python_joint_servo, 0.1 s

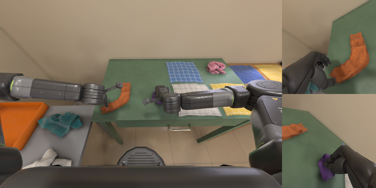R joints 77 40 -104 127 -164 81 -83, 432 -100 911, 23 2 -97, 97 5 23, 0, tips 13 44 124, 22 46 124, 4 51 126, -13 47 121, -28 49 109. L joints 95 49 -111 134 46 -93 120, 380 206 943, 0 0 -100, -86 -50 0, 48, tips 15 -16 124, 21 -78 126, 4 -79 125, -13 -79 122, -27 -81 109. Torso joints 332. Base. Head 0 52. Camera 75 0 1415, 60 0 -80, 0 -100 0
right.servo_j([1.337, 0.700, -1.807, 2.215, -2.865, 1.409, -1.450])
right.gripper.move(0.000)
right.move_thumb(0.013, 0.044, 0.124)
right.move_index(0.022, 0.046, 0.124)
right.move_middle(0.004, 0.051, 0.126)
right.move_ring(-0.013, 0.047, 0.121)
right.move_little(-0.028, 0.049, 0.109)
left.servo_j([1.650, 0.851, -1.939, 2.344, 0.805, -1.628, 2.101])
left.gripper.move(0.048)
left.move_thumb(0.015, -0.016, 0.124)
left.move_index(0.021, -0.078, 0.126)
left.move_middle(0.004, -0.079, 0.125)
left.move_ring(-0.013, -0.079, 0.122)
left.move_little(-0.027, -0.081, 0.109)
torso.move(0.332)
base.move(0.000, 0.000, 0.000)
head.move(-0.001, 0.907)

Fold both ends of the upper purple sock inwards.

right.servo_j([1.356, 0.689, -1.846, 2.210, -2.858, 1.377, -1.440])
right.move_thumb(0.019, 0.073, 0.109)
right.move_index(0.019, 0.033, 0.118)
right.move_middle(0.005, 0.041, 0.121)
left.move_thumb(0.015, -0.015, 0.124)
left.move_little(-0.027, -0.080, 0.109)
base.move(0.000, 0.000, -0.001)
